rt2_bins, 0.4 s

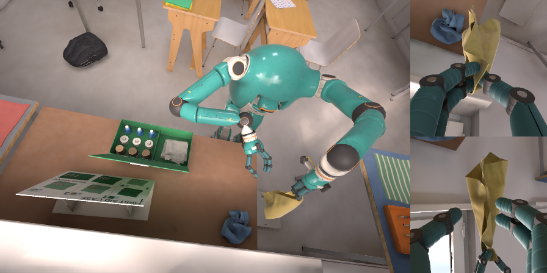R 536 -56 280, 74 51 -43, -57 82 -1, 42, tips 0 -30 145, 12 29 147, -12 29 146. L 635 38 395, 25 10 -96, -35 94 0, 0, tips 0 4 147, 12 -6 147, -12 -5 148. Base. Camera 799 -416 1028, -45 11 -89, -12 98 18

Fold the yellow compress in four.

0 128 128 128 128 128 128 170 128 128 128 128 128 128 128 128 128 128 128 128 128 128 128 255 128 128 128 128 128 128 128 128 128 128 128 128
